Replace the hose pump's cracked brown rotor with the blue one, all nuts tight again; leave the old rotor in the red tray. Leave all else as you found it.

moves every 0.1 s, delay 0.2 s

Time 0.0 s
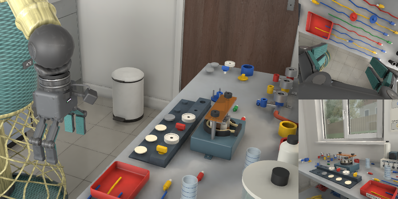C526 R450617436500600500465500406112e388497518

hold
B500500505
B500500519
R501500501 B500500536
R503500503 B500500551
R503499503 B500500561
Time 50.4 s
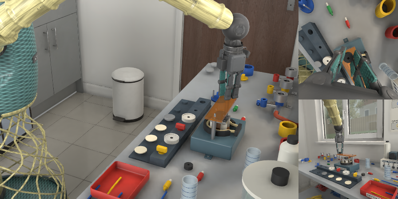C526 R568642560500600500557501418024e460534545

R499499500500444500500
R500499500500444500500
R500499500500444500500
R500499500500444500500
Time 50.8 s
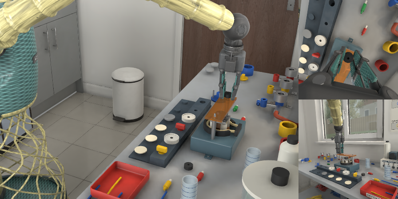C526 R568642560499600500599501487024e460539534

R499499500500444500500
R499500500501445500500e500515477
R499500500501447500500
R500500500500455500500
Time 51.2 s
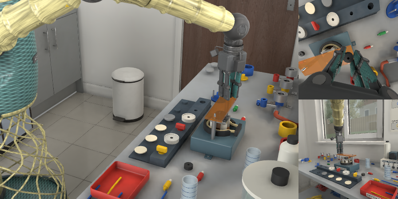C526 R568642560500600500582501557024e460543528

R500500500500467500500
R500500500501482500500
hold
hold
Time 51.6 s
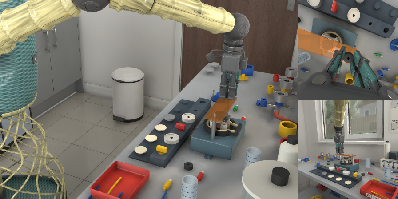C526 R568642560500600500535500594024e460548521

R499500500500513500512
R499500500500527500500
R500499500501540500500e499492509
R500499501501550500500
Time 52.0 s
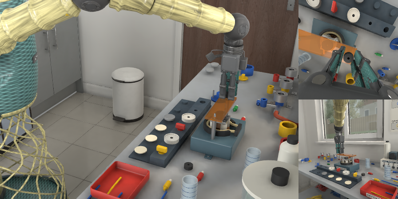C526 R568642559500600500551500586036e460547522

R500500501500555500500
R499500501500556500500
R499499502500556500500e500487519
R499499501500556501500
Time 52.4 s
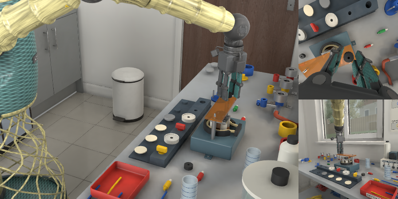C526 R568642559500600501597500525036e459541529

R500499500500555500500
R500500500500555500500
R500500501500556500500
R500499500500556501500
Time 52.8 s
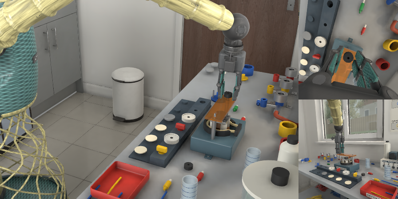C526 R568642560500600501583500445036e459536539

R500499500500556501500
R500500501500555500500e501493526
R500500501499555500500
R499499500500556500500
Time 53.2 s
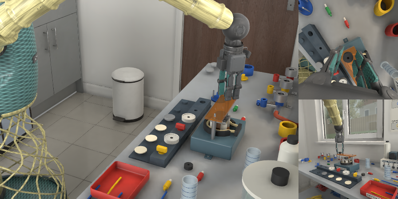C526 R568642560500600501514501401036e460533551

R500499501500556500500
R500499500500556500500
R500500500500555501500
R500500500500555501500
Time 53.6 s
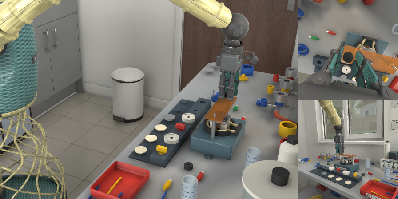C526 R568642559500600500435500424036e460531564

R500500501500555500500
R499500501500555500500
R499500500500555500500
R500500500500555500500
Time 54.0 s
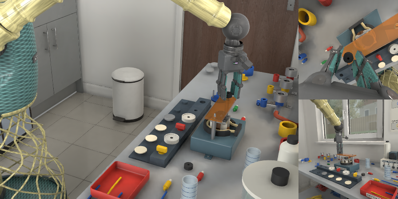C526 R568642559500600501400500496036e461532576

R500500501500556500500
R500500501500556501500
R500500500500555501500
R500500500500554500500
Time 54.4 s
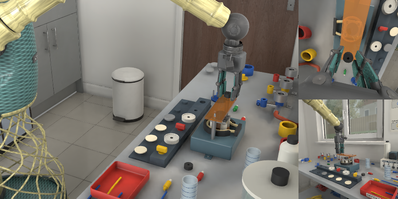C526 R568642559500600501423500564036e461535586

R499500500500544500500
R499500500500530500481
R500500500499506500500
R500500500499482500500
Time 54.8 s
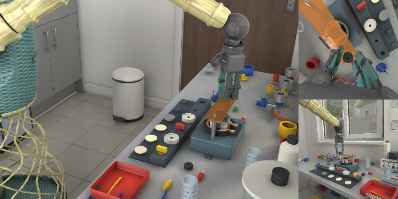C526 R568642559500600501488499599035e462540596

R500499501500461500500
R500499500500449500500
R500499500500445500500
R500499500500444500500
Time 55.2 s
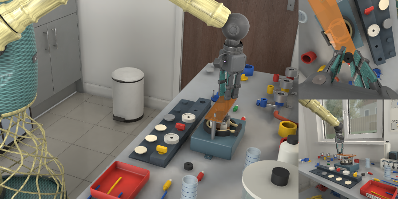C526 R568642559500600500443500582025e462537591

R500499501500444500500
R500499501501444500500
R500499501501444500500
R499499500501444500500
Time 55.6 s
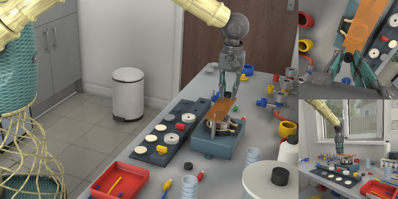C526 R568642559500600500401500512024e461533580

R499499500500444500500
R499499500500444500500
R500499500501445500500e499500465
R500499500500445500500
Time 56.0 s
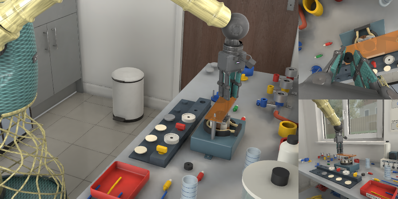C526 R568642559500600500425500434024e460531567

R499499500500444500500
R499499500500444500500
R500499500500445500500
R500499500500445500500
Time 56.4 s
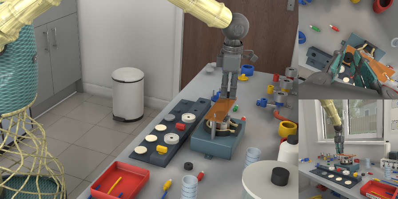C526 R568642560500600500498500400024e459532554

R500499500500444500500
R500499500500444500500
R499499500500444500500e500511471
R499499500500445500500
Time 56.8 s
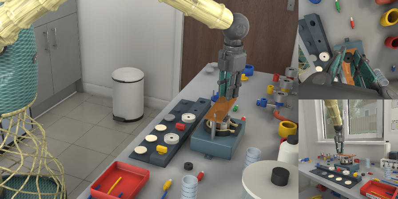C526 R568642560500600500573500432024e459535542

R499500500500445500500
R500500500500444500500
R500500500500444500500
R500500500500444500500
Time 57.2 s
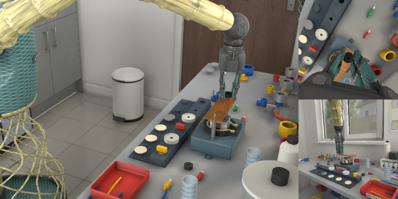C526 R568642560500600500600500508024e460540531

R500500500500445500500e501516478
R500500500500446500500
R500500500500455500500
R500500500500468500500
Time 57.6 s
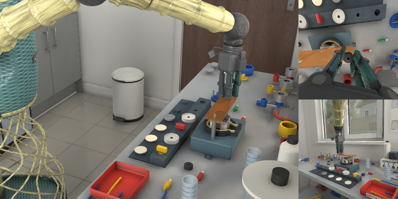C526 R568641560500600500569500573024e460545525

R500500500500483500500
R500500500500494500500
hold
hold
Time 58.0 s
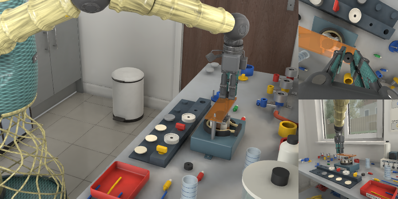C526 R568641560500600500534500594024e460549520

R500500500500513500512
R500500500500527500500
R499500500500541500500
R499499501500550500500e499488515
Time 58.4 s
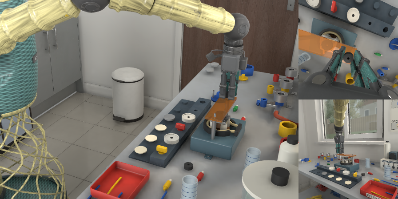C526 R568642559500600500551500586037e460547522

R499499501500555500500
R500500501500556501500
R500499501500556501500
R500500501500555500500
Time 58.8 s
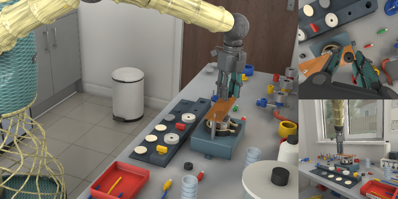C526 R568642559500600501597500524037e459542529

R500499500500556500500e500488520
R499499500500556500500
R500500500500556500500
R500500501500556501500
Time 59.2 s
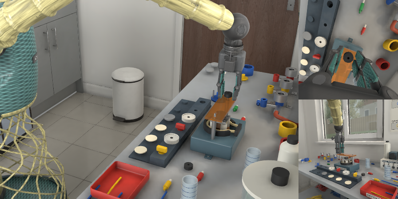C526 R568641559500600501588501453037e459538536

R500499501500555501500
R500499501499555500500
R500500500499556500500
R499499501500555500500
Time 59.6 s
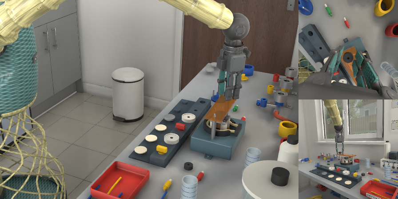C526 R568642559500600500514500401037e460533551

R500499500500555500500
R500499500500556500500e501499526
R500500501500556500500
R500500500500555500500
